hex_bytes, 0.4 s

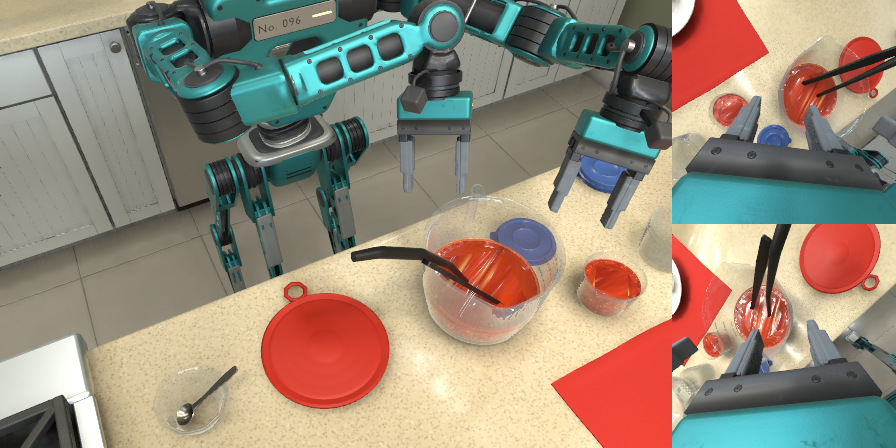R 135 560 576, 6 90 -44, -96 16 21, 62. L 328 561 525, -25 89 -38, -95 -15 28, 62. Camera 773, 0 75 66, 100 1 0

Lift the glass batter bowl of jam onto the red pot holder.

80E84D8587968128705728117FD8618267E37D6572
